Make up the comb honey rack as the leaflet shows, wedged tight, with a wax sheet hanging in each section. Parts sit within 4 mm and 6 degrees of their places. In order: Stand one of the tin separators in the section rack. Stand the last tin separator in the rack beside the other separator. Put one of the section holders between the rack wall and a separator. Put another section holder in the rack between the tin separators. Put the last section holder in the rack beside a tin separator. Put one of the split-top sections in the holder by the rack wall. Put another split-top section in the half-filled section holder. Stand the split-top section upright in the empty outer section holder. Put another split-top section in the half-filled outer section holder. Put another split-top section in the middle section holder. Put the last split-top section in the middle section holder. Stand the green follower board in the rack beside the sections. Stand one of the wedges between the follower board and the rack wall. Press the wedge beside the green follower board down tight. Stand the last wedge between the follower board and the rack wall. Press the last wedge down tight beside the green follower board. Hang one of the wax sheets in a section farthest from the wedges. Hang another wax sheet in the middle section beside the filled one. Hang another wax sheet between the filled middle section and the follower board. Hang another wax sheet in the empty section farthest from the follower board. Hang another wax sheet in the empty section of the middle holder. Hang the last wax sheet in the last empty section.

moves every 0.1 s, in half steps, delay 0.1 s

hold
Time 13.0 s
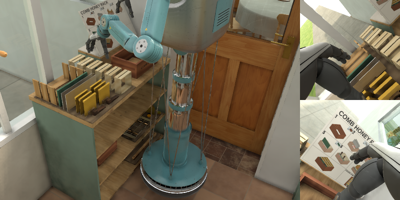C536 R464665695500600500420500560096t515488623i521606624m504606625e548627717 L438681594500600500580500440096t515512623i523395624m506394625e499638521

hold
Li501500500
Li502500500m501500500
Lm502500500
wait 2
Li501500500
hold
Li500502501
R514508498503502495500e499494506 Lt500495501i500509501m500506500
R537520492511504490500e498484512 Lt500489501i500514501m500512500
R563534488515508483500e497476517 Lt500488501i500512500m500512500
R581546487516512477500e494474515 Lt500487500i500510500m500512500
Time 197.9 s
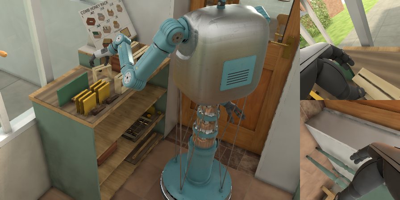C536 R646807622540552425576527559096t515488623i521606624m504606625e634706646 L430721637480594528596513526054t515488625i524418626m507418625e484701563

L502498510489536498500
L500498510488536498500
L500498510488536500500
L500500510490536500500e472474480
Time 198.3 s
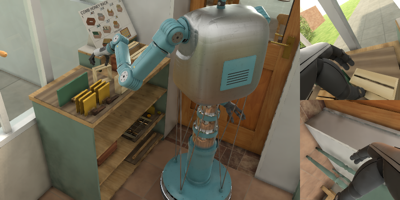C536 R646807622540552425576527559096t515488623i521606624m504606625e634706646 L431720639487596524599513499054t515488625i524418626m507418625e479697559

L500500510489536498500
L502500510488536498500
L502500512490536500500
L500502512490536500500
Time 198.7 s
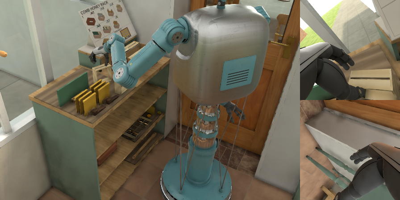C536 R646807622540552425576527559096t515488623i521606624m504606625e634706646 L431721641494598517595511471054t515488625i524418626m507418625e474692555

L500502510488536498500
L502500510488536498500
L502502510490532500500
L502502510492530499500
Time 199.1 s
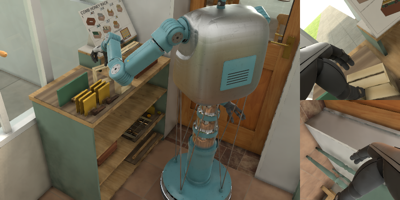C536 R646807622540552425576527559096t515488623i521606624m504606625e634706646 L432721643498600510584507446054t515488625i524418626m507418625e469687555

L501502508492528499500
L501502508492528499500
L499502508492524499500
L501502506494520499500
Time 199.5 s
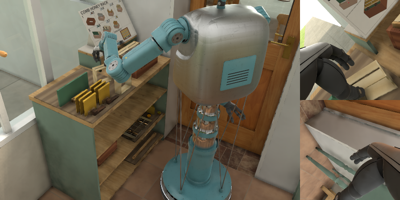C536 R646807622540552425576527559096t515488623i521606624m504606625e634706646 L432722645499600503570503429054t515488625i524418626m507418625e466683555

L501502504498512498500
hold
L500500500
hold
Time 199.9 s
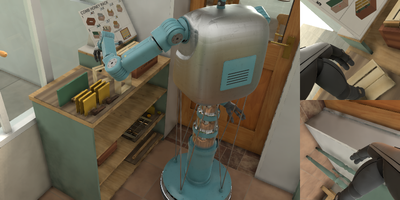C536 R646807622540552425576527559096t515488623i521606624m504606625e634706646 L432722646500600501563500422054t515488625i524418626m507418625e465682556

L500502500
L500516500
L502530500
L502534500
L502532500498498502500
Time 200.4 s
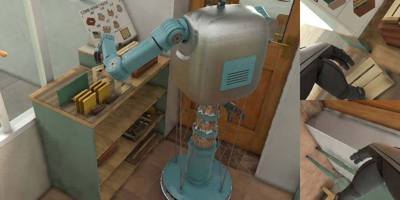C536 R646807622540552425576527559096t515488623i521606624m504606625e634706646 L432726646500600500563500422054t515488625i524418626m507418625e466683556

L500520500
L500506500500500500500
L500500500
Lt500496500i500503500m500503500
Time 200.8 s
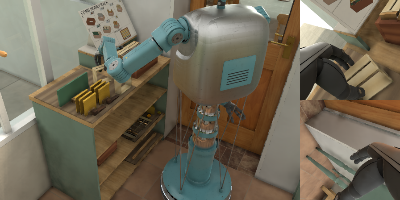C536 R646807622540552425576527559096t515488623i521606624m504606625e634706646 L432729646500600500563500423054t515488625i524418626m507418625e467684557

Lt500494500i500505500m500505500
Lt500494500m500505500
Lt500495500i500506500m500505500
Lt500496500i500507500m500505500
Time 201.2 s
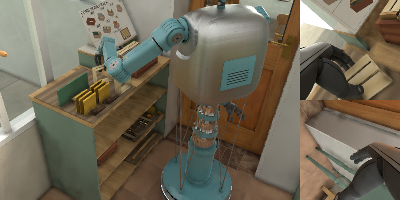C536 R646807622540552425576527559096t515488623i521606624m504606625e634706646 L432729646500600500563500423045t515483625i524423626m507423625e467684557

Lt500500499i500502500m500501500
Lt500495499i499502499m500501499
Lt501490499i499503499m500503499
Lt501488499i499505499m500504499
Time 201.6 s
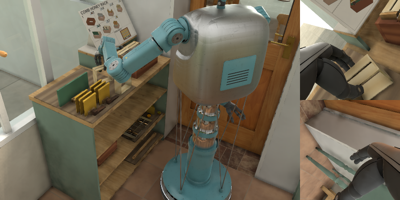C536 R646807622540552425576527559096t515488623i521606624m504606625e634706646 L432729646500600500563500423043t515483624i524425626m507425625e467684557

hold
Lt501489498i500507499m500506499
hold
L500496500
L500480500
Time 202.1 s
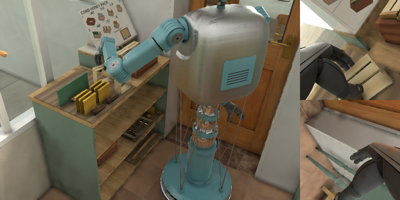C536 R646807622540552425576527559096t515488623i521606624m504606625e634706646 L432729646500600500563500423041t515482624i524425626m507425625e467684557

L500458500
L500432500
L500412500
L505402505500498500500
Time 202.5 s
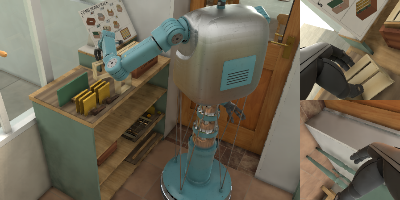C536 R646807622540552425576527559096t515488623i521606624m504606625e634706646 L432719646500600500563500423041t515482624i524425626m507425625e465681556

L515404516500496500500
L534424537500492502500
L554448558501488504500
L567472572501486506500
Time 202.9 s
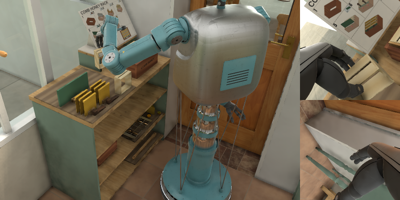C536 R646807622540552425576527559096t515488623i521606624m504606625e634706646 L437701651499600501567501426041t515482624i524425626m507425625e461677562

L572486577501484508500
L572494577501484508500
L572496577501484508500
L574496577501484508500
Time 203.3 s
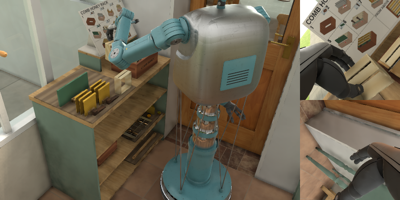C536 R646807622540552425576527559096t515488623i521606624m504606625e634706646 L452698668493600501575506434041t515482624i524425626m507425625e466681582

L574496577501484506500
L571498575501484506500
L569500574501486508500
L556506560501490506500e545488562
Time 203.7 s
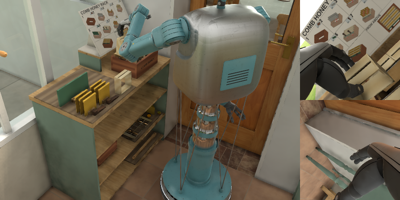C536 R646807622540552425576527559096t515488623i521606624m504606625e634706646 L467697684488599500582510444041t515482624i524425626m507425625e477682603

L541508542501492504500
L520506521
hold
L500500500502500500500
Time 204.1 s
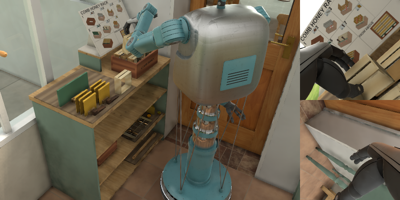C536 R646807622540552425576527559096t515488623i521606624m504606625e634706646 L475698692486599499584512448041t515482624i524425626m507425625e485680613

hold
hold
L502506500501500506500
L504514497502500510500
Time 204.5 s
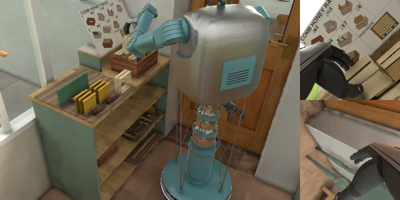C536 R646807622540552425576527559096t515488623i521606624m504606625e634706646 L475698692485599500584513448041t515482624i524425626m507425625e485680613

L504516497
L502514498
L500512500
L500510500
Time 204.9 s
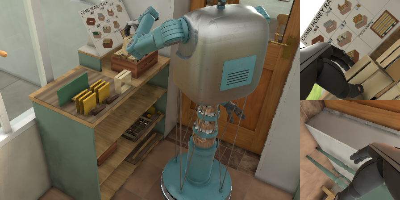C536 R646807622540552425576527559096t515488623i521606624m504606625e634706646 L475701691481598501584516448041t515482624i524425626m507425625e485682611

L504506497
L506504497
L500506498499500496500
L492510501497498492500
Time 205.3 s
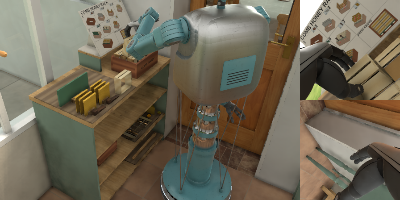C536 R646807622540552425576527559096t515488623i521606624m504606625e634706646 L476703691482598501584516448041t515482624i524425626m507425625e486682611

L486512502496498488500
L484510503498500486500
L482512501496500487500
L482512501496500487500
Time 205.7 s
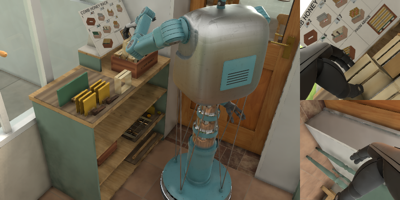C536 R646807622540552425576527559096t515488623i521606624m504606625e634706646 L473705691490600498585507448041t515482624i524425626m507425625e485682611

L488506502
hold
hold
hold
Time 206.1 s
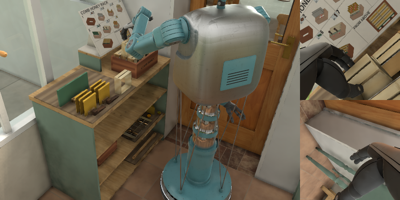C536 R646807622540552425576527559096t515488623i521606624m504606625e634706646 L471707692495600497586502448041t515482624i524425626m507425625e485681611

L500520498
L497540496502498498500
L495554495
L495556497504500497500
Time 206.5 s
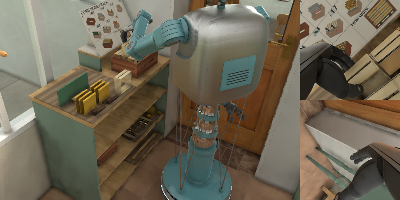C536 R646807622540552425576527559096t515488623i521606624m504606625e634706646 L471712691496600497586502449041t515482624i524425626m507425625e485683610

L497554496
L497546496504500497500
L499536496
L500526498t501492499i499504499m499504499
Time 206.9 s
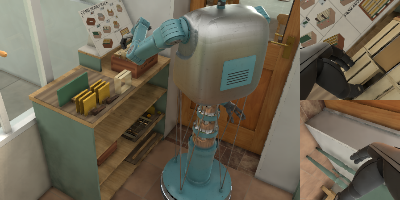C536 R646807622540552425576527559096t515488623i521606624m504606625e634706646 L470723690498600499586502449041t515482624i525425626m507425625e486687606

L500514500t500497500i500501500m500501500
Lt500501500i500499500m500499500
Lt500501500i500499500m500499500
Lt500502500i500498500m500498500
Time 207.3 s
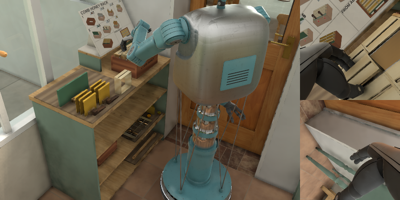C536 R646807622540552425576527559096t515488623i521606624m504606625e634706646 L470725690498600500586502449044t516483625i525424626m507424626e487689605

Lt500502500i500498500m500497500
Lt500505500i500495500m500495500
Lt500503500
Lm500498500
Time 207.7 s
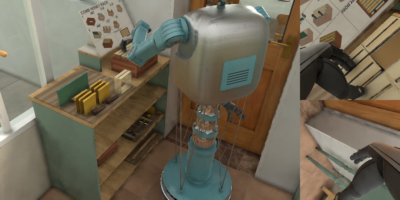C536 R646807622540552425576527559096t515488623i521606624m504606625e634706646 L470725690498600500586502449051t515487625i525420626m507420626e487689605

Li499499500
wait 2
L498486486t500501500m500499500e486496490
L497474468
L494478436
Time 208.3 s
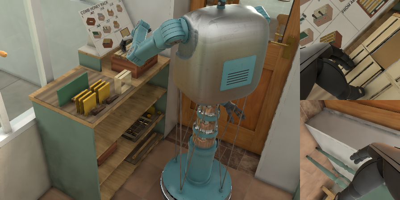C536 R646807622540552425576527559096t515488623i521606624m504606625e634706646 L470724690498600500586502449054t515488625i524419626m507419626e486688604

L493490410
L491496398500500498500
L491498394
L491498394e464502403
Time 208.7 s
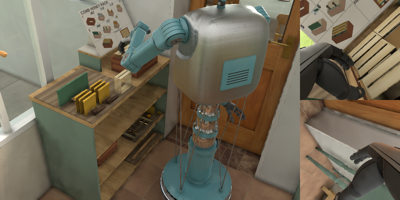C536 R646807622540552425576527559096t515488623i521606624m504606625e634706646 L469721672498600500586502449055t515488625i524419626m507418626e479692589

L491496394498502498500
L491496394
L491498394500500498500
L491500396
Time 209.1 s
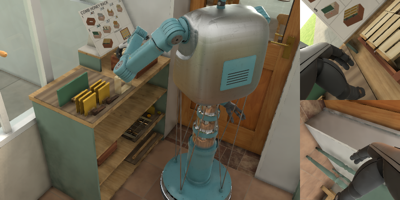C536 R646807622540552425576527559096t515488623i521606624m504606625e634706646 L467720650499600500585501448055t515488625i524419626m507418626e472691567

L490504402500500498500
L493508420
L494510442
L497506470498500498500
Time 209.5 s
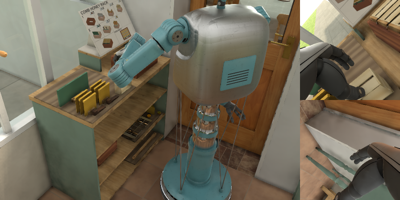C536 R646807622540552425576527559096t515488623i521606624m504606625e634706646 L465721630500600501585501448055t515488625i524419626m507418626e469683545

hold
hold
hold
L500516500
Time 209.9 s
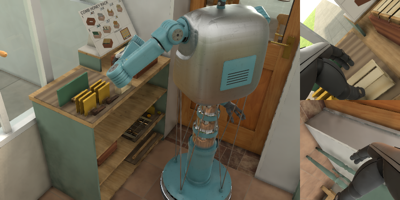C536 R646807622540552425576527559096t515488623i521606624m504606625e634706646 L465722626500600500585500448055t515488625i524419626m507418626e468681541

L500532500
L500538500
L500534500e506506497
L500520500
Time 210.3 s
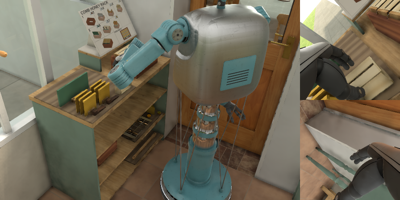C536 R646807622540552425576527559096t515488623i521606624m504606625e634706646 L465727626500600500585500448055t515488625i524419626m507418626e470683541

hold
hold
Lt500497500i500503500m500503500
Lt500495500i500505500m500506500
Li500505500
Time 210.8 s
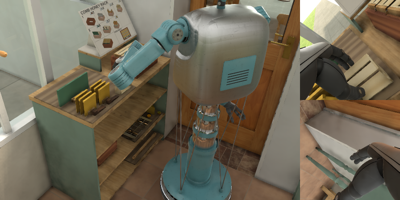C536 R646807622540552425576527559096t515488623i521606624m504606625e634706646 L465730626500600500585500448054t515488625i524419626m507419626e470683541

Lt500495500i500505500m500506500
Lt500496500i500505500m500506500
Lt500501500i500502500m500503500
Lt500496499m500501499
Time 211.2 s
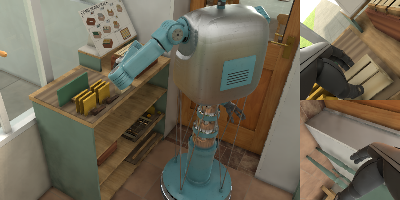C536 R646807622540552425576527559096t515488623i521606624m504606625e634706646 L465730626500600500585500448043t515484625i524425626m507425626e470683541

Lt500491498i500503499m499502498
Lt500488498i500504499m499504498
Li500505499
Lt501490499i499506499m500506499
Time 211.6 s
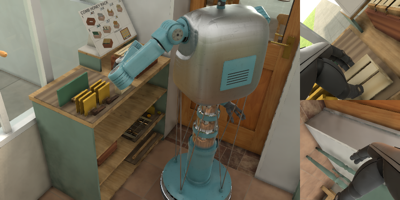C536 R646807622540552425576527559096t515488623i521606624m504606625e634706646 L465730626500600500585500448042t515482624i524425625m506425625e470683541

hold
L500496500
L500478500
L500454500
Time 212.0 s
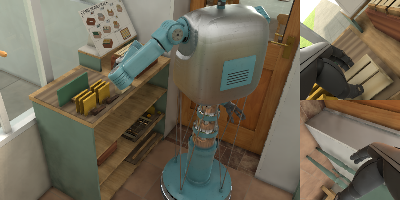C536 R646807622540552425576527559096t515488623i521606624m504606625e634706646 L465729626500600500585500448041t515483624i523426625m506426625e470683541

L500428500
L500408502
L502398514
L507402529498500500500
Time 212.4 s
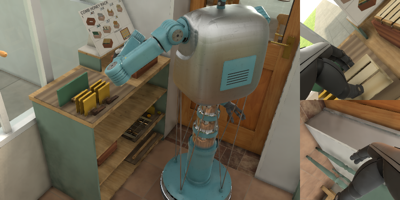C536 R646807622540552425576527559096t515488623i521606624m504606625e634706646 L465712626500600500585500448041t515483624i523426625m506426625e466679543

L516428558498500502500
L523458587499500504500
L527480605499500506500
L530490609499500506500
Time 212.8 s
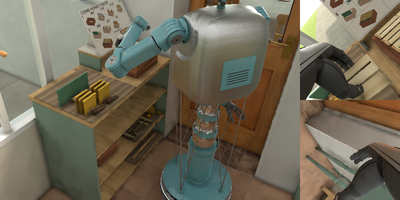C536 R646807622540552425576527559096t515488623i521606624m504606625e634706646 L469699640498600499585501448041t515483624i523426625m506426625e464682563

L530494609499500506500e525498615
L530494607501500506500e527488605
L528494607501500506500
L530496607
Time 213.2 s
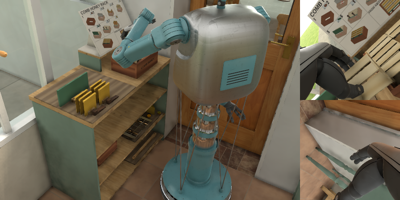C536 R646807622540552425576527559096t515488623i521606624m504606625e634706646 L475698663494600498585504448041t515483624i523426625m506426625e470682589

L530498609501502506500
L528498607
L528496607503500506500
L528498607503500506500
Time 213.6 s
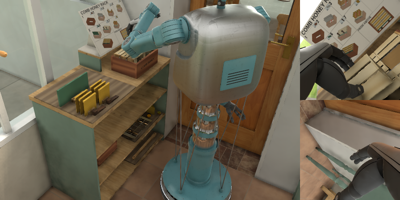C536 R646807622540552425576527559096t515488623i521606624m504606625e634706646 L481697687490599497585507448041t515483624i523426625m506426625e480678609

L528500607501500506500
L527504603501500506500
L522510586
L516514562502502502500
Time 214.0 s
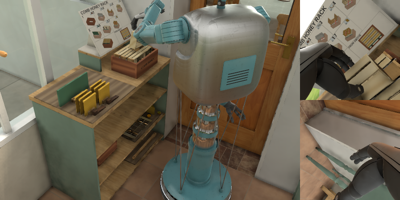C536 R646807622540552425576527559096t515488623i521606624m504606625e634706646 L487696709485599496585511448041t516483624i523426625m506426625e495669626

L508510533
hold
Lt500489498
L498504498502500500500
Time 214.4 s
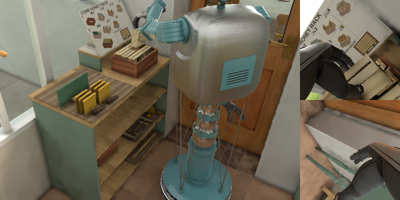C536 R646807622540552425576527559096t515488623i521606624m504606625e634706646 L488698715485599497584511447041t515483624i523426625m506426625e502664632

hold
L500502500
L504506499503502506500
L508512499506502509500
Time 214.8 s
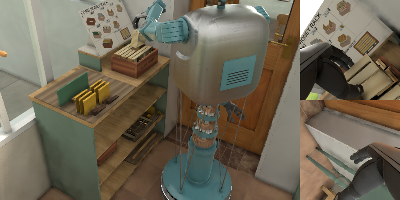C536 R646807622540552425576527559096t515488623i521606624m504606625e634706646 L488698715484599498584512447041t515482624i523426625m506426625e502664631

L506514497503502506500
L502512500
L501508504
L503506506
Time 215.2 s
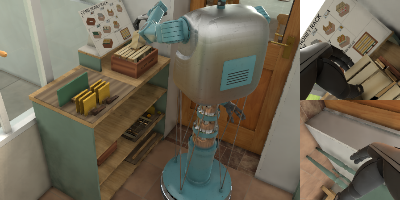C536 R646807622540552425576527559096t515488623i521606624m504606625e634706646 L489701715481598500583516446041t515482624i523426625m506426625e502667630

L503506504
L502508502
L504506499
L506504497
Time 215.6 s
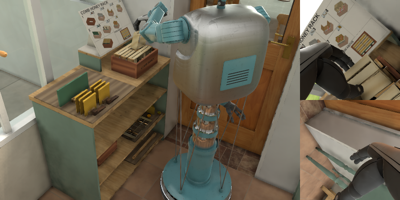C536 R646807622540552425576527559096t515488623i521606624m504606625e634706646 L489702715481598500583516447041t515482624i523426625m506426625e503667631

L500506498501500496500
L492510499501498492500
L486512502498498488500
L484512503498500486500
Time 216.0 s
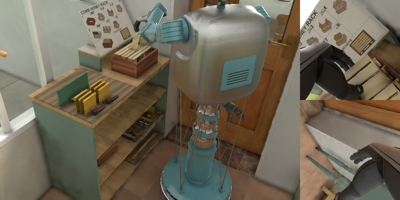C536 R646807622540552425576527559096t515488623i521606624m504606625e634706646 L489704715485599500584513447041t515482624i523426625m506426625e502668630

L486508502498500488500
L488506500498500490500
L490506502499500492500
L490506502499500494500
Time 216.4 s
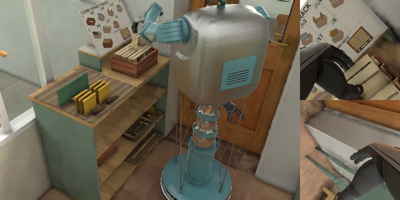C536 R646807622540552425576527559096t515488623i521606624m504606625e634706646 L486706715493600498585505447041t515482624i523426625m506426625e501667630

L494502501499500496500
L498500500
L500500500
hold
L500504500
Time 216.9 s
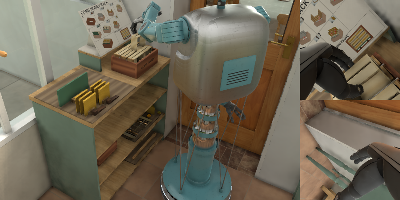C536 R646807622540552425576527559096t515488623i521606624m504606625e634706646 L486706716496600498585502447041t515482624i523426625m506426625e501666630

L498520498
L498540498502498498500
L497552496505498495500e494520489
L497556496505500495500e491524485
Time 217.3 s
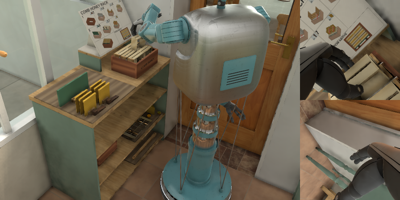C536 R646807622540552425576527559096t515488623i521606624m504606625e634706646 L485711715496600498585502448041t515482624i523426625m506426625e501668630

L495554497505500495500
L497548496
L500536498
L500526500502500500500t500492499i500504499m500504499
